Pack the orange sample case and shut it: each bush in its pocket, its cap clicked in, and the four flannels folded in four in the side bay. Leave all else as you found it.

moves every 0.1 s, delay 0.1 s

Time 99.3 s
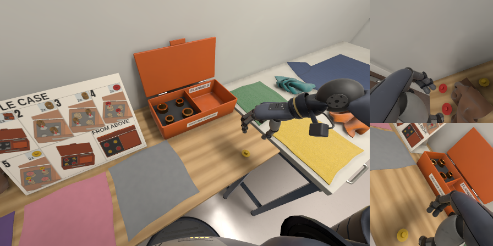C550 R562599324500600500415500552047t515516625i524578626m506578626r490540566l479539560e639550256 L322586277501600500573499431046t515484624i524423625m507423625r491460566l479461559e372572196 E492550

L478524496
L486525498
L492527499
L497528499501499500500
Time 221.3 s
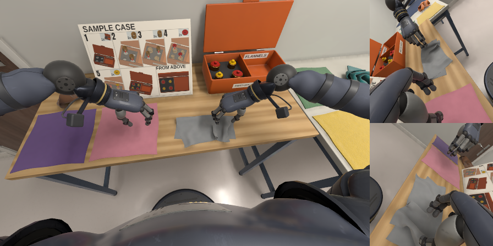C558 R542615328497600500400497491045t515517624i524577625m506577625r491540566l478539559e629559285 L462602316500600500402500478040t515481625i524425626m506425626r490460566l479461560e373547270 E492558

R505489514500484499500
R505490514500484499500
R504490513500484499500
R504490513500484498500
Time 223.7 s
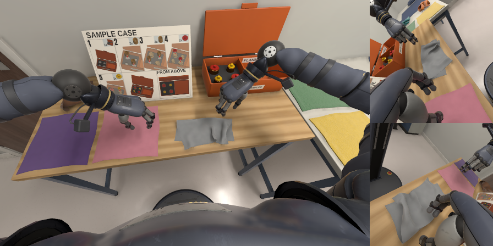C558 R545615337500600500412500453045t515517624i524577625m506577625r491540566l478539559e620561297 L462610316500600500402500478040t515481625i524425626m506425626r490460566l479461560e373550270 E492558

Re498487500 Le501488501
Re499487500 Le501488502
Re499488500 Le501489501
R501499500e499490500 L500499500e501491501
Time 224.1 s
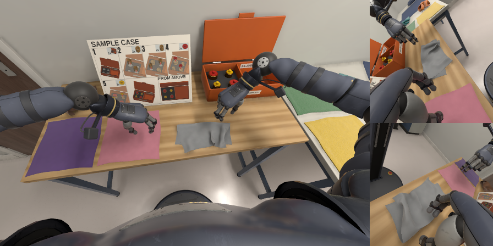C558 R545623337500600500412500453045t515517624i524577625m506577625r491540566l478539559e620564297 L462618316500600500402500478040t515481625i524425626m506425626r490460566l479461560e374553271 E492558

Re499492499 Le501493501
L500499500
R499499500
hold
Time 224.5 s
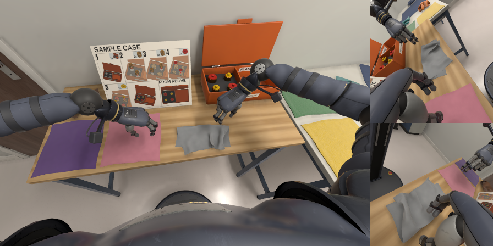C558 R545628337500600500412500453045t515517624i524577625m506577625r491540566l478539559e619567297 L462623316500600500402500478040t515481625i524425626m506425626r490460566l479461560e374556271 E492558

hold
hold
R501500500500497500500t500504500i500497500m500497500 L503501501500496500500t500499500i500501500m500501500
R501501500500494500500i500496500m500496500 L507502503500492500500t500493499i500504499m500504499l500500499
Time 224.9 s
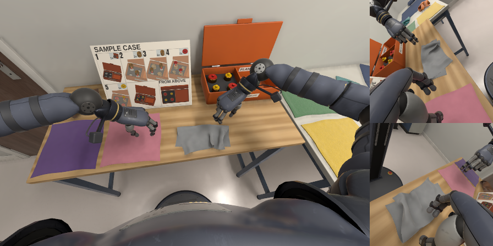C558 R545628337500600500412500452044t515517624i524577625m506576625r491540566l478539559e619567297 L463622316500600500403500476040t515481625i524426626m506425626r490460566l479461560e374556271 E492558

R501501500500492500500t500501500i500499500m500499500 L510503505499488500500t500499500i500501500m500501500l500499500
R502502500500490500500t500507499i499498500m500497499 L512503508500486500500t500491498i499505499m500505498r500500499l500500499
R502502500500489500500t500501500m500499500 L514503508500484500500t500502500i500500501m500499500r500500501l500500501
R501502500500488500500t500509499i499495500m500495499r500500499l501501499 L514504508500483500500m500499500e508504512
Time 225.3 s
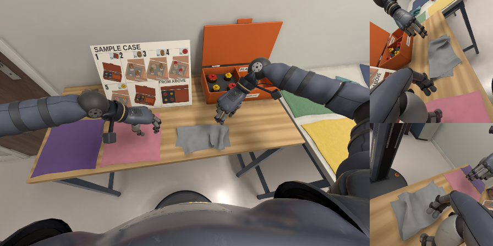C558 R546628337500600500420500440035t515523624i523573625m506573625r491540566l478539559e617568299 L468624319499600500410499457030t515475623i523430625m506429624r490460565l479461559e376557275 E492558

R501502500500488500500t501518496i499490499m500491498r500500497l501501497 L515504508500483500500i500498500m500498501r500500501
R502503500500488500500t500502500i500499500m500499500r499500500l501500500 L515504508500483500500
R502503501500488500500t500492501i501503500m500503501l500500501 L515504508500483499500l500500499
R501502500500488500500i501506501m500506502r500500502e492499508 L514503508501483499500
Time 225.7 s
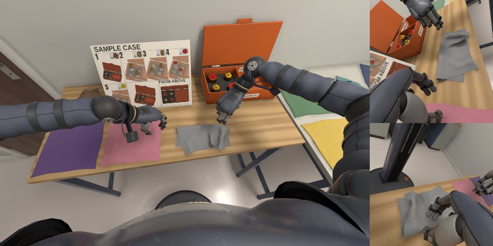C558 R547630337500600500432500427026t515528623i523570625m506569624r490540565l479539559e614569302 L474626322500600499423499436036t515479624i523428625m506427625r490460567l479461560e381561281 E492558

R501502500500488500500l500500501 L514504508501483500500
R501502500500488500500 L515504508500483500500
R502503500500488500500 L515504508500483500500
R502503501500487500500 L515503508500482500500
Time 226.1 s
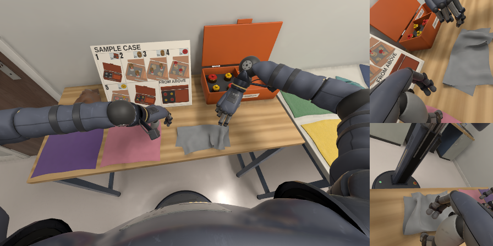C558 R547631338499600500446500416037t515521624i524573625m506572625r490540566l479539560e611569305 L480628326500600499441500419036t515479624i523428625m506427625r490460567l478461559e388568286 E492558

R502502500500488500500 L514503508500482500500
R502502500500488500500 L514505508500483500500
R502504500500487500500 L515506508500484500500e525513515
R502505500500487499500 L516508509500483501500e527512516
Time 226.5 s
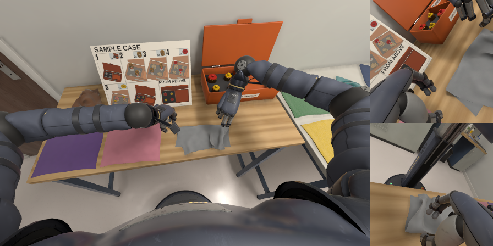C558 R548632338499600500463500407037t515521624i524573625m506572625r490540566l479539560e607570308 L486630330501600499464500407036t515479624i523428625m506427625r490460567l478461559e397575292 E492558

R502507500500487499500 L518511509500483501500e530514515
R501509500500486500500 L519514509500483500500e532516513
R501510499500486500500 L518514509501485500500
R501510499500488500500 L516513508501486500500
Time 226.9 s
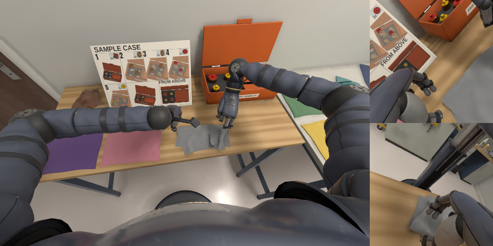C558 R549636338499600500482500402037t515521624i524573625m506572625r490540566l479539560e604571310 L494635334501600499487499401036t515479624i523428625m506427625r490460567l478461559e410581298 E492558

R502508499500491500500 L513511506500489500500
R501506499500493500500 L510508504500492500500
L505504503
R500501500
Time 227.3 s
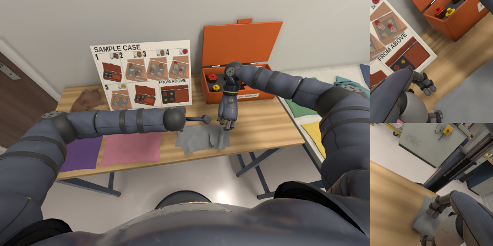C558 R549638337499600500493500400037t515521624i524573625m506572625r490540566l479539560e602572311 L498638336501600500500500400036t515479624i523428625m506427625r490460567l478461559e417585299 E492558

L500500499500500500500
hold
hold
R500505500 L500505500
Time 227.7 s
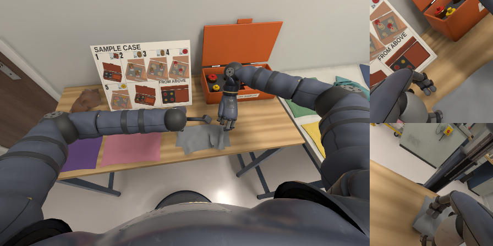C558 R549638338499600500492500400037t515521624i524573625m506572625r490540566l479539560e602572311 L498638336501600500500500400036t515479624i523428625m506427625r490460567l478461559e417585299 E492558

R499510500 L500510500
R499513499500499500500e496502502 L500513500
R499513499 L500513500
R499513500 L500513500
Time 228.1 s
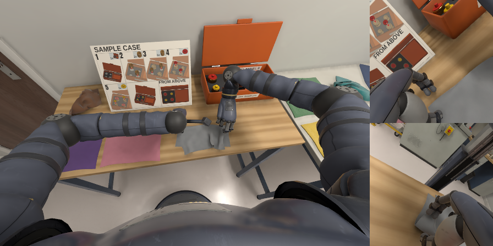C558 R549643337499600500493500400037t515521624i524573625m506572625r490540566l479539560e601574311 L498643336501600500500500400036t515479624i523428625m506427625r490460567l478461559e418587298 E492558

R499512500 L500512500
R499507500 L500507500
hold
hold
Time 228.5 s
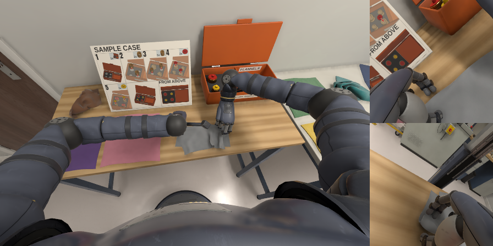C558 R549647337499600500493500400037t515521624i524573625m506572625r490540566l479539560e600575311 L498647336501600500500500400036t515479624i523428625m506427625r490460567l478461559e418589297 E492558

Rt500503501i500496500m500495500 Lt500497500i500503500m500504500
Rt500504501i500495500 Lt500496500i500504500m500505500
Rt500505500i500495500m500495500 Lm500505500
Rt500506500i500495500m500494500 Lt500496500i500504500m500505500
Rt500505500i500495500m500495500 Li500504500m500505500
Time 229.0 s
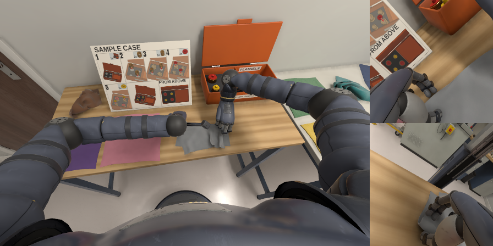C558 R549647337499600500493500400028t515525625i524568625m506568626r490540566l479539560e600575312 L498647336501600500500500400029t515476624i523431625m506432625r490460567l478461559e418589297 E492558

Rt500504500i500495500m500494500 Lt500497500m500505500
Rt500505500i500495500m500494500 Lt500496500i500504500m500505500
Rt500505500i500494500m500494500 Li500504500m500505500
Rt500505500i500494500m500494500 Lt500496500m500505500
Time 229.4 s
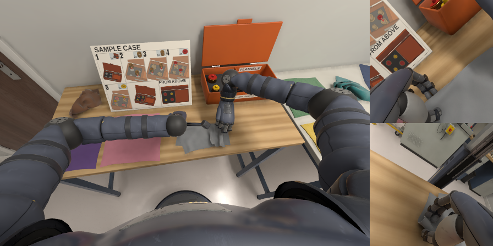C558 R549647337499600500493500400017t515530625i524563626m506561626r490540566l479539560e600575312 L498647336501600500500500400020t515473624i523436625m506439625r490460567l478461559e418589297 E492558

Rt500505500i500494500m500494500 Lt500496500i500504500m500505500
Rt500506500i500494500m500494500 Lt500496500i500504500m500505500
Rt500506499i500494499m500493499 Lt500495500i500504500m500506500
Rt500507499i499493499m500493499 Lt500494500i500504500m500506499
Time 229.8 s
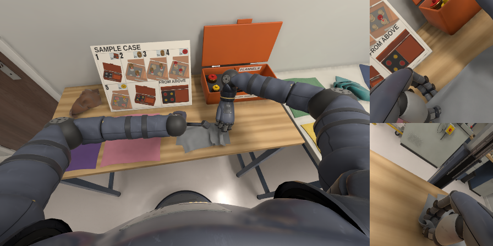C558 R549646337499600500493500400005t515535625i524556626m506555626r490540566l479539560e600575312 L498647336501600500500500400013t515470625i523440625m506443626r490460567l478461559e418589297 E492558

Rt500507499i499494499m500493499 Lt500494500i500505500m500507499
Ri500495500 Lt500493500i500505500m500507499
Rt500502499i500495499m500499499 Lt500493499i500505500m500507499
Rt501509498i499497499m499495498 Lt500492499i500506500
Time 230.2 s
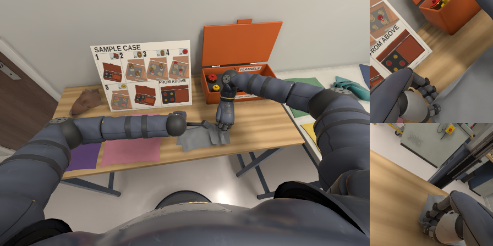C558 R549646337499600500493500400000t515536626i524551626m507551627r490540566l479539560e600575312 L498646336501600500500500400004t515466625i524445626m507448627r490460567l478461559e418589298 E492558

Rt502521493i497492497m498490495r500501498l500500498 Lt500496499i500506499
Rt503531487i496488494m498485492r500500497 Li500507498m499504498
Rt504533485i496486494m498484491l501500497 Lt501485495i498507497m498509495r500500498
Ri496487494r500500497 Lt502474490i496511495m498514492r500500497l501500497
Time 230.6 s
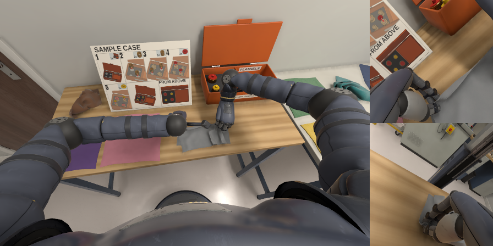C558 R549646337499600500493500400000t515538625i524549625m506549626r490540564l479539558e600575311 L498646336501600500500500400002t515466626i525449626m507449627r490460566l478461559e418589297 E492558

Rr500500497l501501497 Lt503466485i495514493m498517490
Rm497484491 Lr500500497
Rt503533485r500500497l500500498 Lr500500497l501499497
Rl500500498 Lr500500497
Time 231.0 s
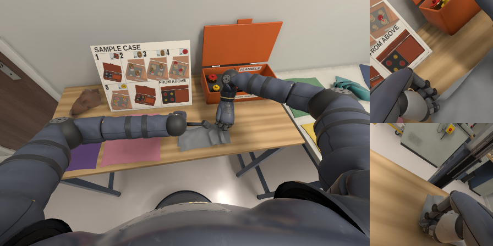C558 R548646338499600500493500400000t516538625i526548625m507549626r491540561l479540555e600575311 L498646336501600500500500400000t515463625i525449625m506450626r490460563l479461557e418589297 E492558

Rr500500497l500500498 Li495514494r500500497
Rl500501498 Lr500500497l500500498
Rr499501498 Ll500500498
Rl500501499 Li497516493r500499497l500500498
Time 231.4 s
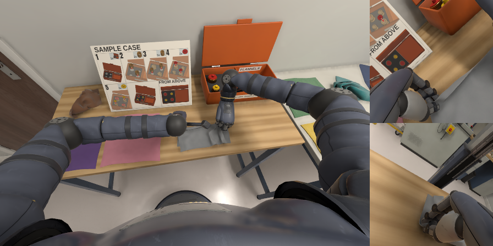C558 R549646337499600500493500400000t515538625i526548625m507549626r491540558l479540552e600575311 L498647336501600500500500400000t515463625i522448626m506451626r491460559l479460553e418589297 E492558

Rl500501499 Ll500499498
Rr500501499
Rl500501499 Lr499499499
Rr500502499 L500501500i495514494l500499499
Lr499499499
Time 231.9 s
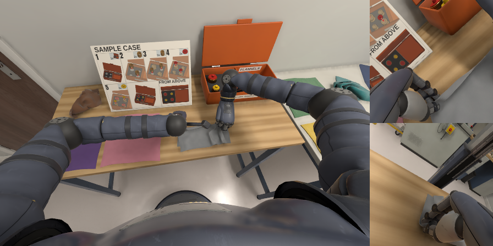C558 R549646337499600500493500400000t515538625i526548625m507549626r490541556l478542551e600575311 L498647336501600500500500400000t515463625i524449626m506450626r490459557l479459551e418589297 E492558

Li496515493r500498499
hold
hold
hold
R501496500 L499496500
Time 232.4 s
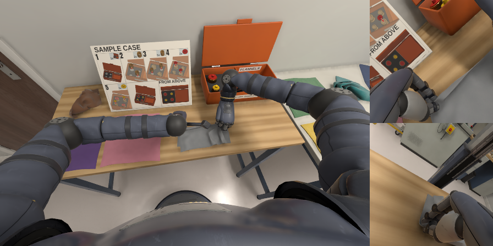C558 R548646338499600500493500400000t515538625i526548625m507549626r490543556l478542551e600575311 L499647336501600500500500400000t514463625i519449626m506451626r490457556l478458550e418589297 E492558

R501491500 L500491500
R500487500 L500487500e500492505
R500485499 L501485500
R500482498500501499500 L500482499
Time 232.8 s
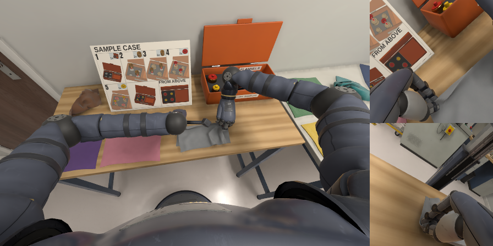C558 R549641337499600500493500400000t515538625i526548625m507549626r490543556l478542551e601573311 L499642336501600500500500400000t515463625i519449626m506451626r490457556l478458550e418586299 E492558

R500480496500502500500 L500479499500501500500
R500476494500503500500 L499476499500502501500
R500474493500503500500 L499474498500503501500
R499473493500503500500e508487498 L499472498500503500500e495484505
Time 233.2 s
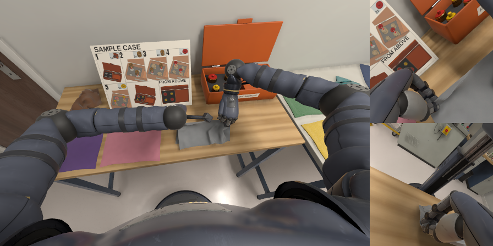C558 R549632335500600500490500401000t515538625i526548625m507549626r490543556l478542551e605570310 L498632335500600500497500400000t515463625i519449626m506451626r490457556l478458550e417582300 E492558

R499473492499503500500 L499473498500504500500e495483505
R498473490499505500500 L499473499500506500500
R497476487500508500500 L498476501499508500500
R495480484500512500500 L499480504500512500500
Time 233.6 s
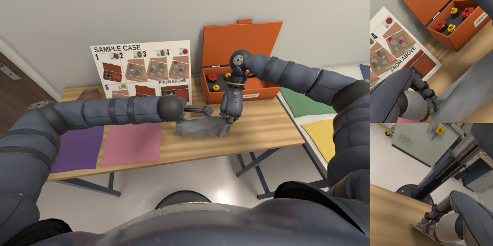C558 R548621331500600500482500402000t515538625i526548625m507549626r490543556l478542551e609565308 L498621335500600500489500401000t515463625i519449626m506451626r490457556l478458550e414576302 E492558

R494485481499516500500 L499484507500515500500
R493488479499517500500 L499488508500517500500
R492489479500517500500 L499489509500517500500
R491491480500517500500 L499491509500517499500
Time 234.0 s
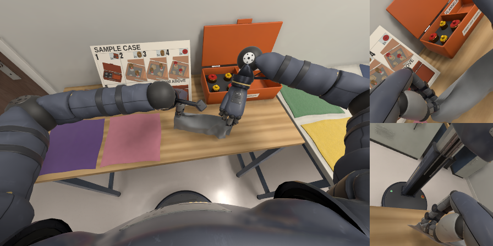C558 R545615322500600500459500409000t515538625i526548625m507549626r490543556l478542551e615563302 L497615338500600500466500406000t515463625i519449626m506451626r490457556l478458550e409571301 E492558

R490493481499517501500 L500492509500517499500e490489498
R489494482499517501500 L501494508500517500500e492489499
R488496483500517500500 L502496508500517500500e494492499
R486498483500517500500 L503498507500517499500e496495499
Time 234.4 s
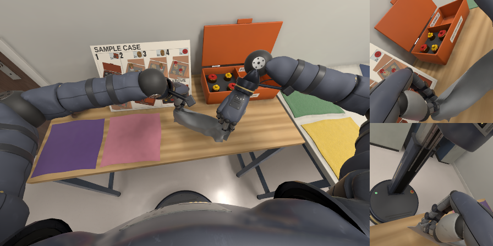C558 R540612315500600500438500422000t515538625i526548625m507549626r490543556l478542551e620562297 L498612342500600500443500418000t515463625i519449626m506451626r490457556l478458550e406566301 E492558

R485499483500517500500 L503499507500517499500e496496499
R485500484500517501500 L503500507500517500500e500496501
R485500485500517501500 L504500506500517500500e502496502
R484500485499517501500 L506500505500517500500e502497502
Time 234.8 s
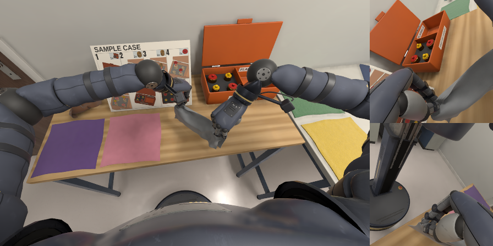C558 R534612308500600500420500440000t515538625i526548625m507549626r490543556l478542551e623562294 L500612344500600499424500435000t515463625i519449626m506451626r490457556l478458550e406564301 E492558

R484500486500517500500 L506500505500517500500e505498503
R483500488500518500500 L507500504500517500500e507499504
R482500489500517500500 L508500504501517499500e508501504
R482500490500517500500 L509500503501517499500
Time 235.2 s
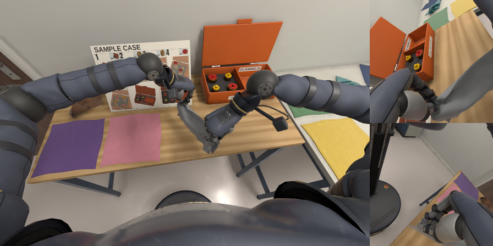C558 R526612303500600500407500462000t516539625i526548625m507549626r490543556l478542551e623562293 L503612346500600500411500455000t515463625i519449626m506451626r490457556l478458550e408564303 E492558

R482499491500517500500 L509500503500517500500
R482499491500517501500e495500506 L510500502500517500500
R483500491500517501500 L510500502500517500500
R485500492500515501500 L508500502500515500500
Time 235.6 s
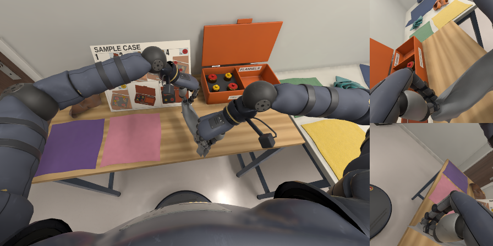C558 R519612299500600500401500486000t516539625i526548625m507549626r490543556l478542551e621563296 L507612347500600499402500479000t515462625i519449626m506452626r490457556l478458550e414565305 E492558

R488499494500511501500 L506500502500511500500
R493499497500506500500 L503500501500506500500
hold
hold
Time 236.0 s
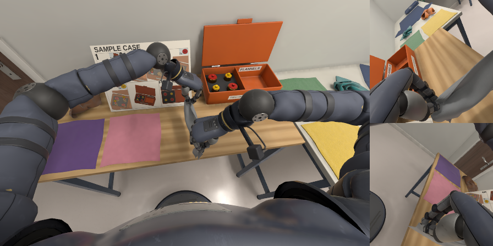C558 R515612297500600500400500496000t516539625i526548625m507549626r490543556l478542551e619564298 L508612348500600499401500490000t516462625i519449626m506452626r490457556l478458550e417566306 E492558

hold
hold
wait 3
R505505500 L504505501
R510510500 L509510502
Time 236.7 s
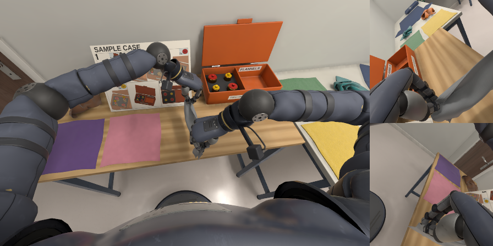C558 R516612298500600500400500496000t516539625i526548625m507549626r490543556l478542551e620564297 L509612348500600499401500489000t516462625i519449626m506452626r490457556l478458550e418567306 E492558

R513514501 L513513501
R515515502 L515514501
R515515502 L515515502
R514514501 L515515502
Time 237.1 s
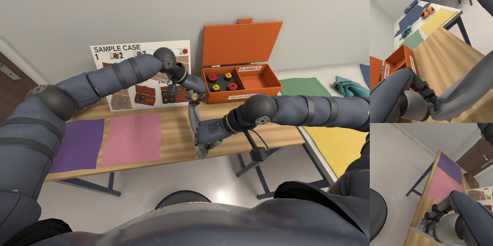C558 R521618298500600500400500496000t516539625i526548625m507549626r490543556l478542551e624564290 L514618349500600499401500490000t516462625i519449626m506452626r490457556l478458550e424570307 E492558

R514514501 L515514502
R515515502 L515514502501500500500e514504502
R515515502 L515514502e515504502
R515514502 L514514502e514505501
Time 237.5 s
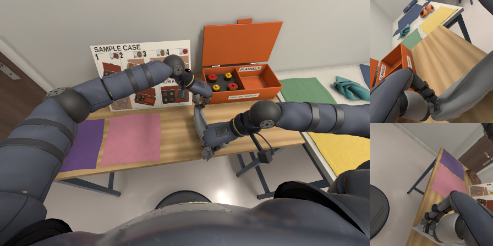C558 R528624299500600500400500496000t516539625i526548625m507549626r490543556l478542551e628563284 L520624350500600500401500490000t516462625i519449626m506452626r490457556l478458550e430572308 E492558

R515514502 L515514502
R515515502 L515515502
R515515501 L515515502
R515515502 L515514502
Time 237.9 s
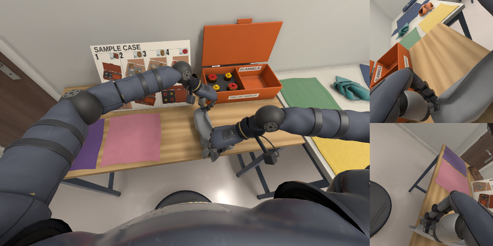C558 R534631300500600500400500496000t516539625i526548625m507549626r490543556l478542551e631562279 L527631350500600500401500490000t516462625i519449626m506452626r490457556l478458550e437575308 E492558

R515514502 L515514502
R516514502 L515514502
R516513502 L516513502
R516513502 L516513502
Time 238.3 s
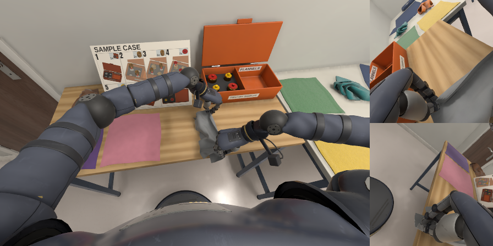C558 R541637301500600500400500496000t516539625i526548625m507549626r490543556l478542551e633561275 L533637351500600500401500490000t516462625i519449626m506452626r490457556l478458550e446578308 E492558

R516513501 L516513502
R516512502 L516512503
R515511502 L515511502
R513510502 L513509502
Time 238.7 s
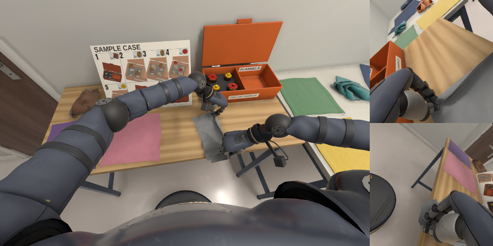C558 R547642302500600500400500496000t516539625i526548625m507549626r490543556l478542551e634560272 L540642352500600499401500490000t516462625i519449626m506452626r490457556l478458550e455581306 E492558

R508506501 L507505501
hold
L500500500
hold
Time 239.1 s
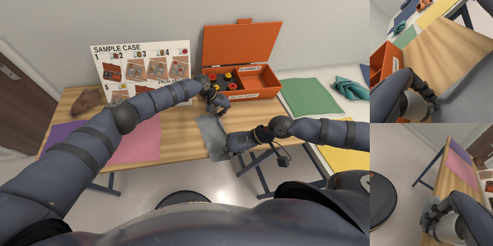C558 R550644302499600500400499496000t516539625i526548625m507549626r490543556l478542551e635559271 L543644353500600500401500490000t516462625i519449626m506452626r490457556l478458550e457581305 E492558

L500500500
hold
hold
hold
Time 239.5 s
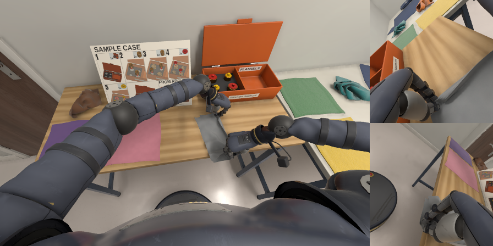C558 R550644302500600500400500496000t516539625i526548625m507549626r490543556l478542551e635559271 L543644353500600500401500490000t516462625i519449626m506452626r490457556l478458550e458581305 E492558

R499499499
hold
hold
hold
R502501499 L502501499
